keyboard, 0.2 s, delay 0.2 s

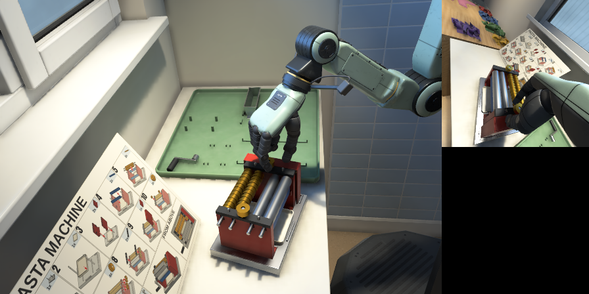R 66 563 705, 0 100 0, -86 -1 -51, 15, tips 22 34 148, 21 84 150, 8 52 89, -14 48 80. Base. Camera 720, -7 59 81, 99 11 0

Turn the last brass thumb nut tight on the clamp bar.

> a4 w12 index -1 -1 1
